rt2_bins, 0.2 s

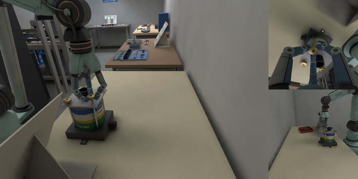R 333 5 180, -1 0 -100, -98 18 1, 19, tips 0 -18 145, 16 9 145, -14 9 145. Base. Camera 500 -430 431, -4 88 -47, 100 2 -5

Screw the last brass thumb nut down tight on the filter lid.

0 128 128 127 127 127 129 248 128 128 128 128 128 128 128 128 128 128 128 128
